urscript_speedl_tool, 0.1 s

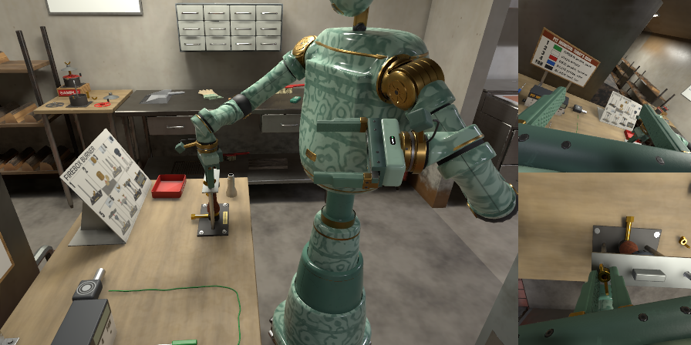R -160 558 982, 0 100 1, -35 -1 94, 17. L 107 229 514, -98 7 19, 15 -37 92, 110. Base. Camera 757, 0 47 88, 100 -1 0

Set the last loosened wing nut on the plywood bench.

speedl(in_tool([-0.033, -0.044, -0.081, 0.00, 0.00, 0.00]), a=5) # right
rq_move(255) # right
speedl(in_tool([0.000, 0.000, 0.000, 0.00, 0.00, 0.00]), a=5) # left
rq_move(0) # left
set_base([0.000, 0.000, 0.00])
